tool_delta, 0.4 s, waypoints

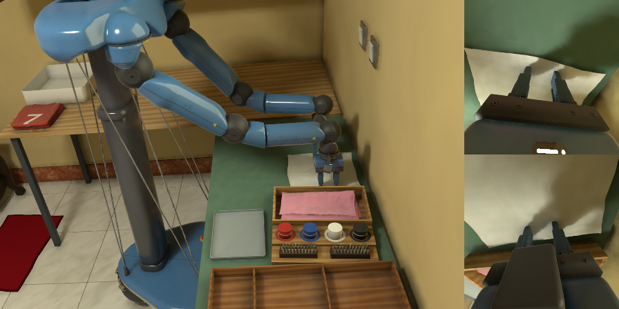R 257 1005 1306, 1 100 0, 100 -1 -4, 42. L 265 1005 1499, -1 100 0, 100 1 -5, 42. Base. Camera 1798, -5 54 84, 100 9 0

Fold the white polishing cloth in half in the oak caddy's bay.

R500500502500500500493 L500500502500499500493 B500500500
